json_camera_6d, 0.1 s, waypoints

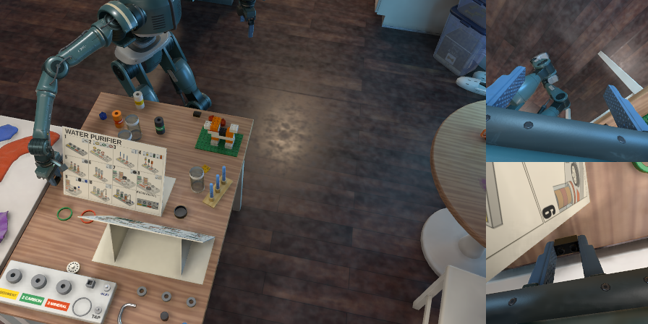R -754 69 1802, -4 60 80, -23 78 -59, 31. L 15 -633 2092, -4 58 81, 31 78 -54, 110. Base. Camera 1567, 4 -58 -81
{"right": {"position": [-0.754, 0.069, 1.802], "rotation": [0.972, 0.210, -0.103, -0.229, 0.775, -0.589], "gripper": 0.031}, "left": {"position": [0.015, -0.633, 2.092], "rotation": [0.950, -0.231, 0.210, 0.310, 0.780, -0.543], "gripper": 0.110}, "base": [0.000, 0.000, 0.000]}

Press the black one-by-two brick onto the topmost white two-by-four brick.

{"right": {"position": [-0.753, 0.051, 1.776], "rotation": [0.973, 0.208, -0.103, -0.229, 0.782, -0.580], "gripper": 0.000}, "left": {"position": [0.014, -0.634, 2.092], "rotation": [0.947, -0.238, 0.216, 0.319, 0.776, -0.543], "gripper": 0.110}, "base": [0.000, 0.000, 0.000]}
